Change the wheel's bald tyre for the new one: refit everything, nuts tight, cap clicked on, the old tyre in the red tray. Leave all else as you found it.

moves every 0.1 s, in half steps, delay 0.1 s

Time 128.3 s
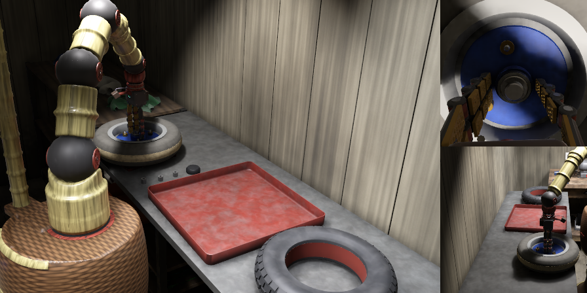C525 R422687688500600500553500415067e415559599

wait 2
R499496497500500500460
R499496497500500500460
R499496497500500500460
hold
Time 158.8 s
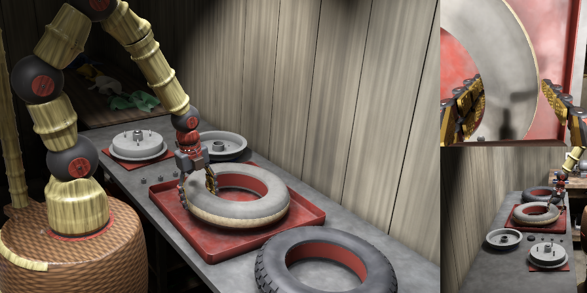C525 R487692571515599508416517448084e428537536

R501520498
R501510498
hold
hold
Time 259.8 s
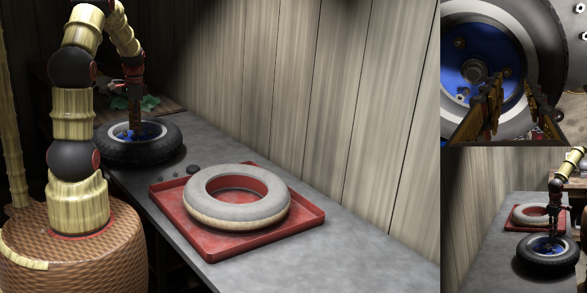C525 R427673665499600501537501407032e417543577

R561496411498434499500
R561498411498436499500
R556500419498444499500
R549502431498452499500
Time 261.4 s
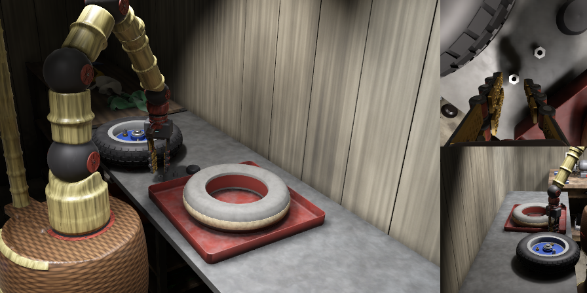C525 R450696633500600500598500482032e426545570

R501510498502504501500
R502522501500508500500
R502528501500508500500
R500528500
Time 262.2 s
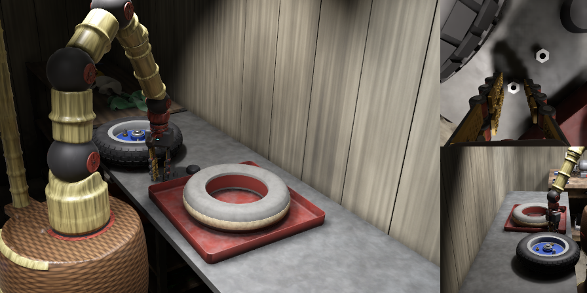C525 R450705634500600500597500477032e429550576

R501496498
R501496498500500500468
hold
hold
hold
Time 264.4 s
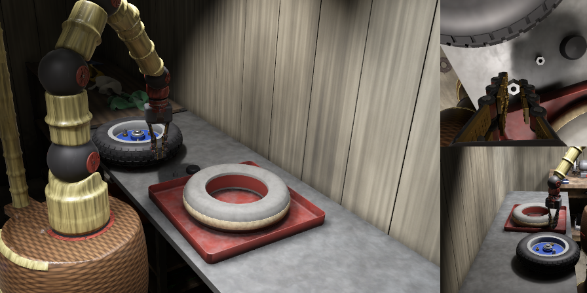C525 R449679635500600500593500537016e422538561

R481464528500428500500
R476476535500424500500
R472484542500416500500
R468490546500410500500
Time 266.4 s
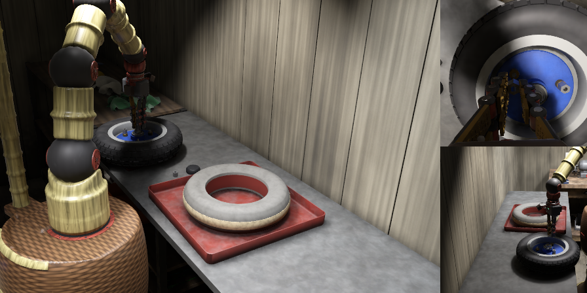C525 R425672674500600500417500556016e415547584

R498502496
R498506496
R499508497
R502506497
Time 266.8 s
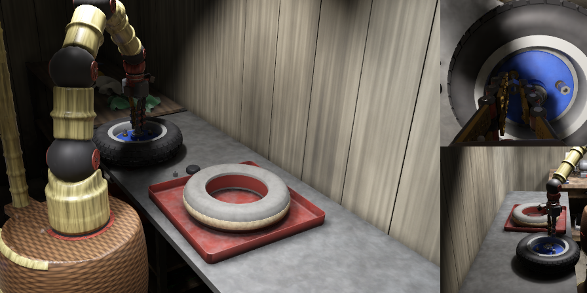C525 R424674674500600500417500556016e415548585

R500506496
R500508496
R499508497
R501508498
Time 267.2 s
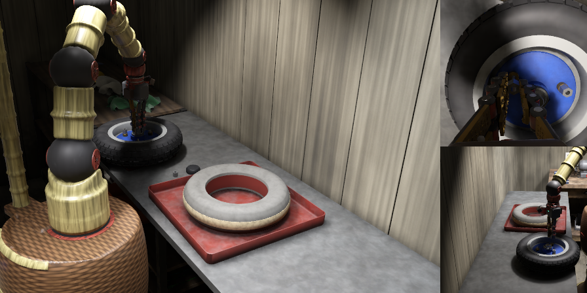C525 R424676673500600500417500556016e415548586

R501506498
R500506496
R500506496
R499508497
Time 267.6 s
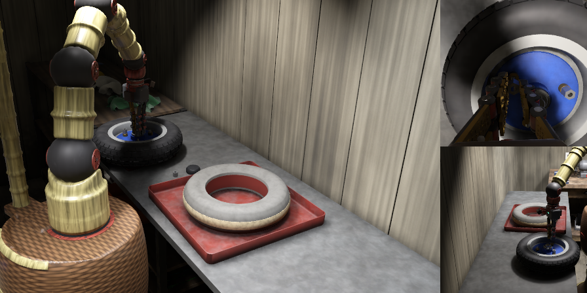C525 R424678674500600500417500556016e415549587

R499508497
R499508497
R500508496
R500508496
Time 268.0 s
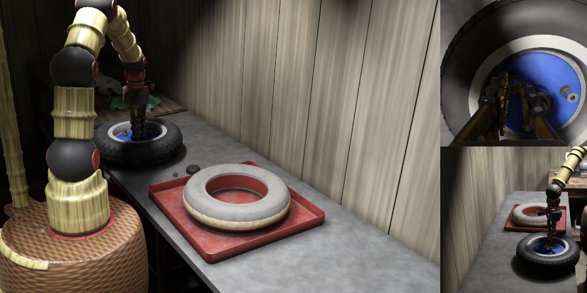C525 R424681674500600500417500556016e416550588

R501508498
R501506498
R499506497
R499504497
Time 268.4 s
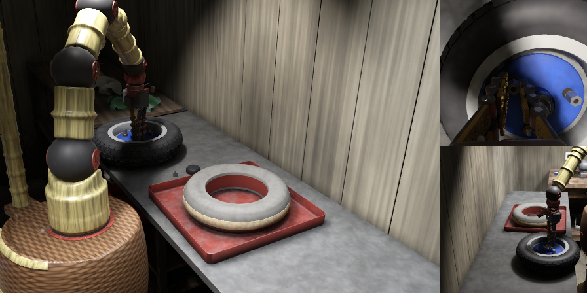C525 R424683673500600500417500556016e416551589

hold
hold
R499500497502548501500
R499498497502596501500
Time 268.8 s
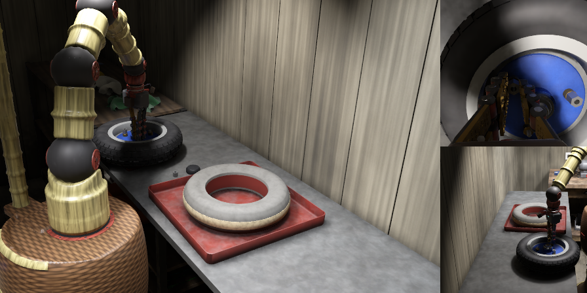C525 R424683673500600500419500559016e416551589

R499498497500616500500
R499498497500618500500
R501498498500618500500
R501498498500618500500
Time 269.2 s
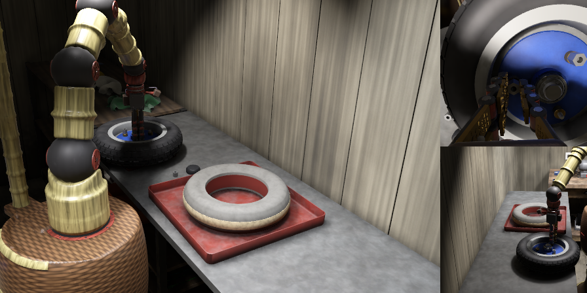C525 R424683673500600500491500600016e416551589

R501498498500618500500
R501498498500618500500
R501498498500616500500
R501498498500616500500
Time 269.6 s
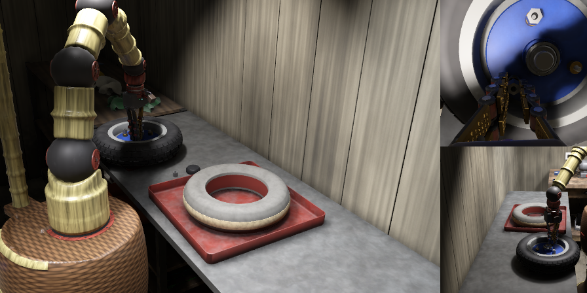C525 R424683674500600500571500570016e416551589

R501498498500618500500
R501498498500618500500
R501498498500616500500
R501498498500616500500
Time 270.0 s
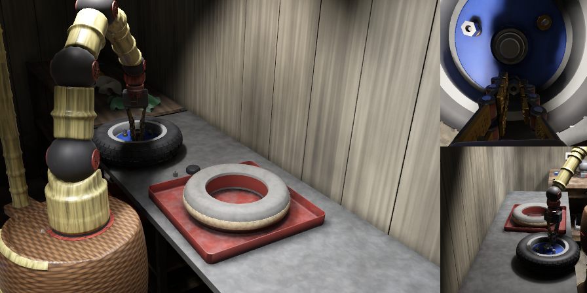C525 R424683674500600500600500491016e416551589

R501498498502616501500
R501498498502618501500
R501498498500618500500
R501498498500616500500
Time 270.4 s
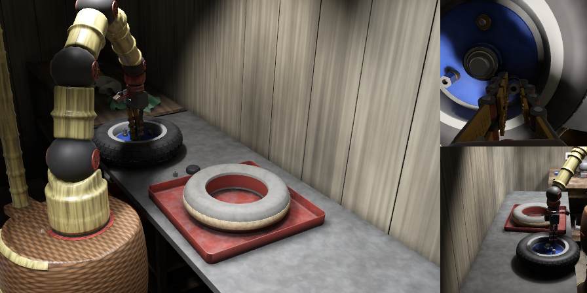C525 R424683674500600500557500418016e416551589

R499498497502616501500
R499498497502616501500
R499498497500618500500
R499498497500618500500
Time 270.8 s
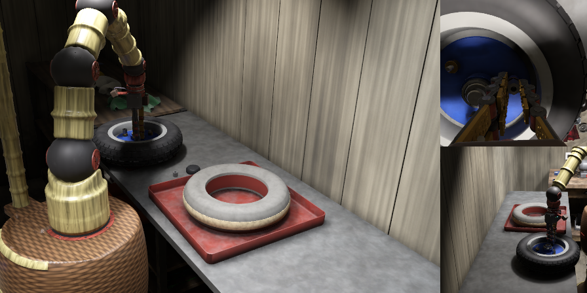C525 R424684673500600500474500403016e416551589

R499498497502616501500
R499498497502608501510
R501498498500568500509
R501498498500526500500
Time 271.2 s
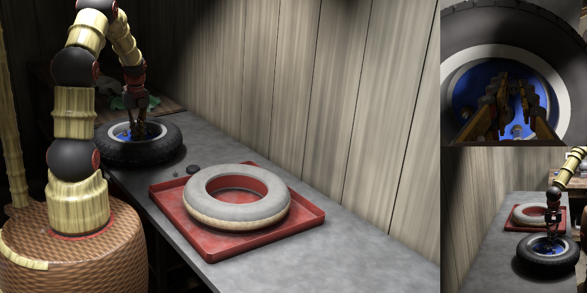C525 R424684673500600500412500452016e416551589

hold
hold
hold
R500494496502490501500
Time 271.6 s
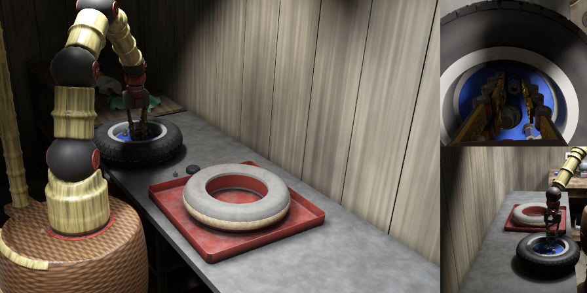C525 R424684674500600500410500457025e416551589

R499496497500450500500
R499496497500408500500
R499496497500388500500
R499496497500384500500
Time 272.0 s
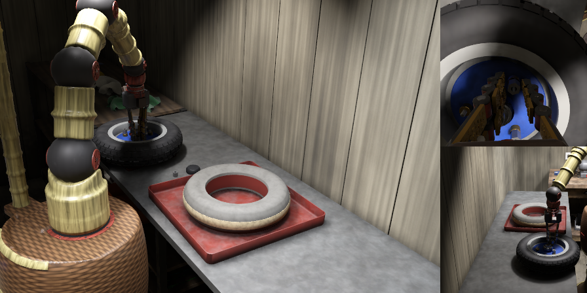C525 R424684674500600500439500421025e416551589

R499496497502384501500
R499496497502384501500
R502496497500384500500
R502496497501382498500
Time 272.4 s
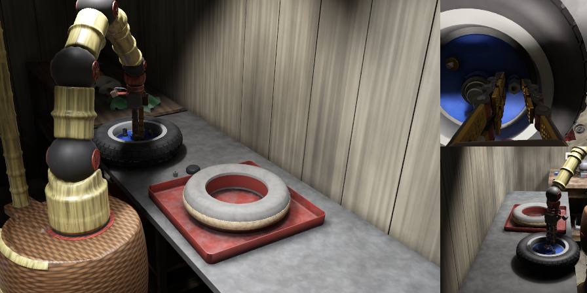C525 R424684674500600500521500402025e416551589

R499496497501382498500
R499496497500384500500
R500498496500384500500
R502498497500384500500
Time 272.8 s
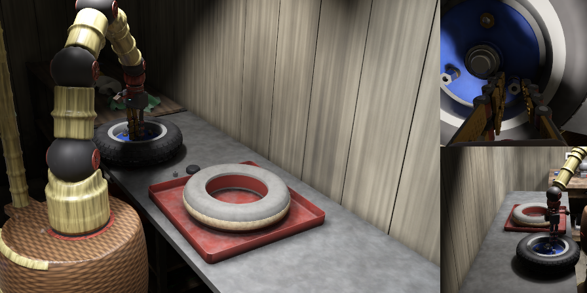C525 R424684674500600500589500453025e416551589

R501496498500384500500
R499496497500384500500
R499496497500382500500
R500496496500382500500
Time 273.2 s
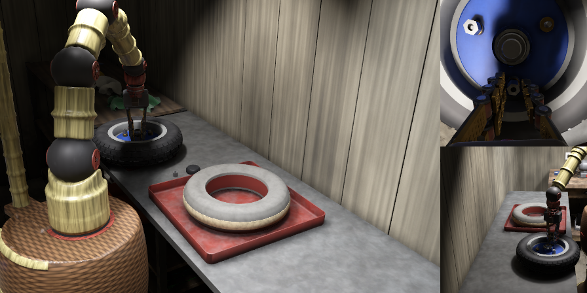C525 R424684674500600500593500538025e416551589

R501496498502384501500
R501496498502384501500
R500496496501384498500
R500496496501384498500
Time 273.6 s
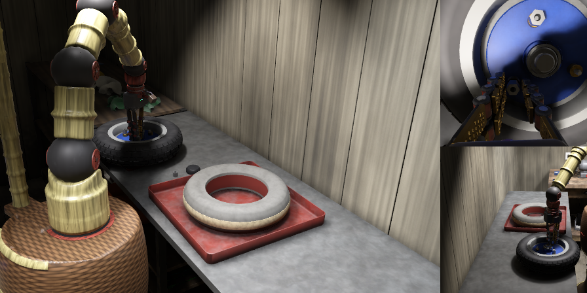C525 R424684674500600500531500595025e416551589

R499496497500382500500
R501496498500382500500
R501496498502384501500
R499496497502392501475
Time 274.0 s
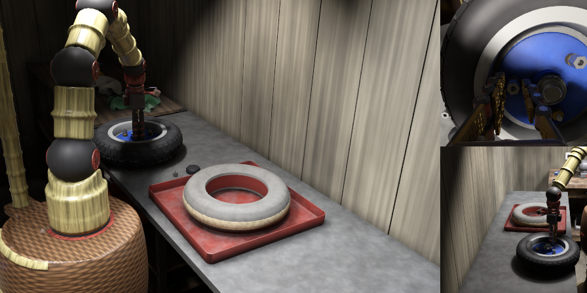C525 R424684674500600500446500584025e416551589

R500496496500432500500
R500496496500476500500
R499496497500496500500
hold
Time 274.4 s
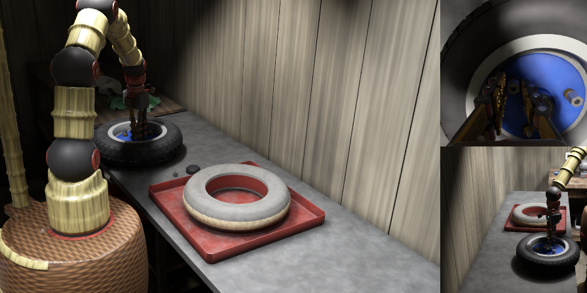C525 R424684674500600500417500556018e416551589

hold
hold
hold
hold
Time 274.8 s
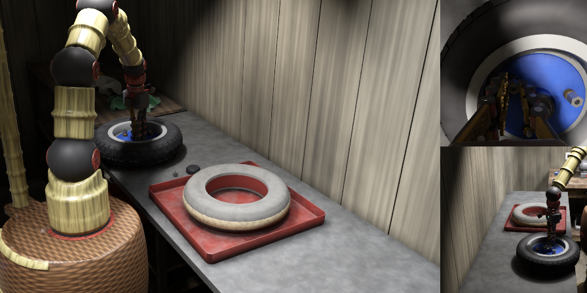C525 R424684674500600500417500556016e416551589

hold
R499496497500548500500
R499498497500598500500
R499498497500616500500
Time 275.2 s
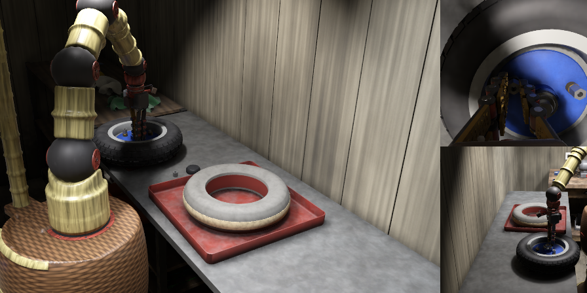C525 R424684674500600500441500581016e416551589

R499498497500618500500
R499498497500618500500
R499498497500618500500
R499498497500618500500
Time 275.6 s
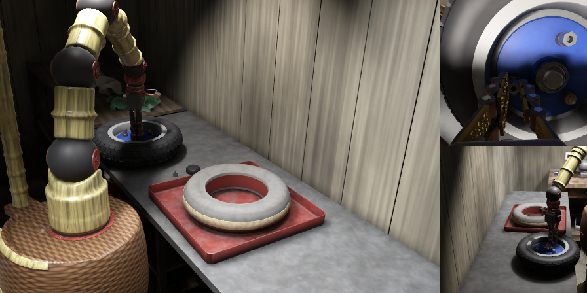C525 R424684673500600500523500597016e416551589

R498498499500618500500
R498498499500618500500
R498498499500620500500
R500498500500620500500
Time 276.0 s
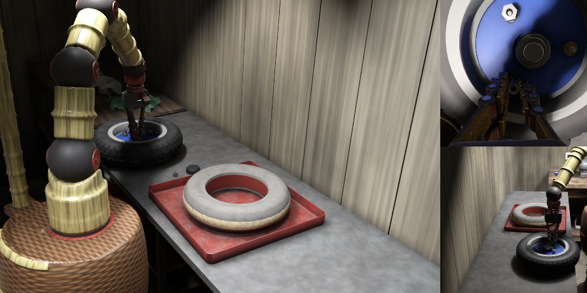C525 R424684673500600500590500545016e415551589

R500498500500618500500
R500498500502618501500
R501498498502618501500
R501498498502618501500
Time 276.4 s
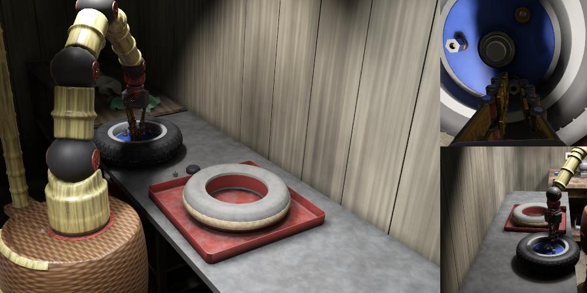C525 R424684673500600500592500460016e416551589

R501498498502618501500
R501498498502618501500
R501498498500618500500
R501498498500618500500
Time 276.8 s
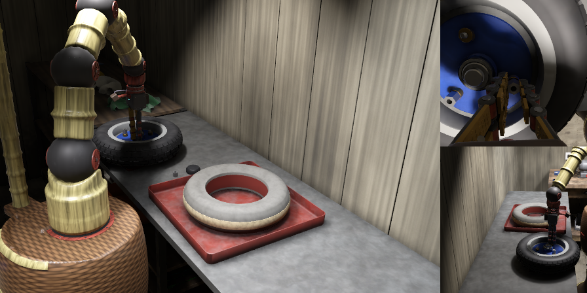C525 R424684673500600499528499404016e416552589

R501498498502618501500
R501498498502618501500
R501498498500616500500
R501498498500616500500
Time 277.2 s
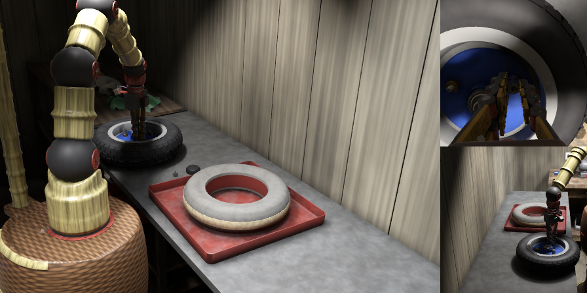C525 R424684674500600500444500417016e416551589

R499498497500608500510
R499498497500568500509
R499498497500526500500
hold
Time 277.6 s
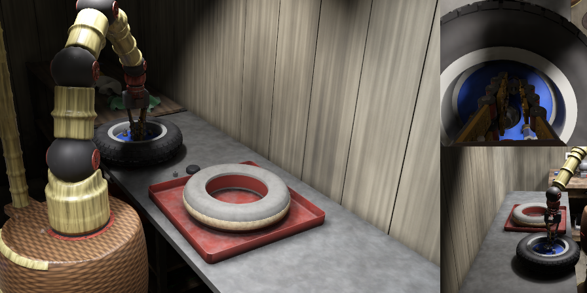C525 R424684674500600500410500456017e416551589

hold
hold
R502494497500490500500
R502494497501450498500
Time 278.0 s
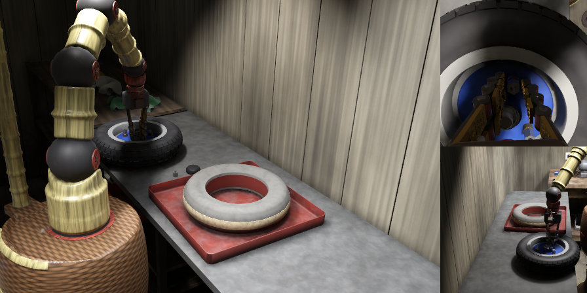C525 R424684674500600500411499454025e416551589

R500494496501408498500
R499496497500388500500
R499496497500384500500
R501496498500384500500
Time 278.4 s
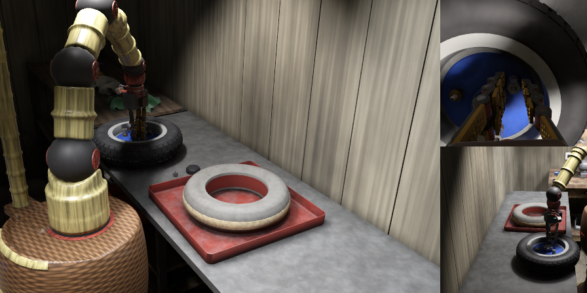C525 R424684674500600500468500405025e416551589

R500496496500384500500
R500496496500384500500
R499496497500384500500
R501496498500382500500
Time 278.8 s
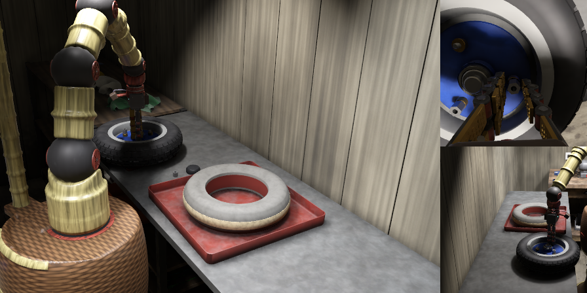C525 R424684674500600500551500414025e415551589

R501498498500382500500
R502496497500384500500
R500496496500384500500
R499496497500384500500
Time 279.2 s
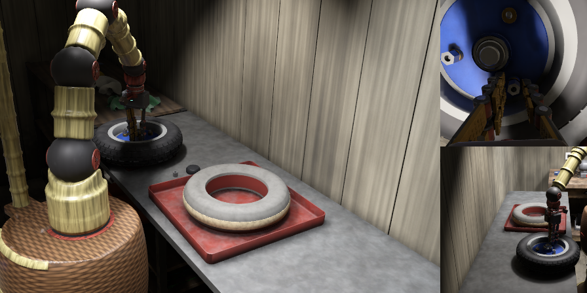C525 R424684674500600500599500484025e416551589

R499496497500384500500
R499496497500382500500
R500496496502382501500
R500496496502384501500
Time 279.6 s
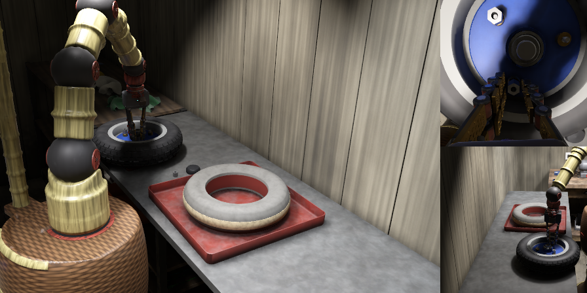C525 R424684674500600500575500566025e416551589

R502496497500384500500
R501496498501384498500
R499498497501384498500
R499496497500384500500
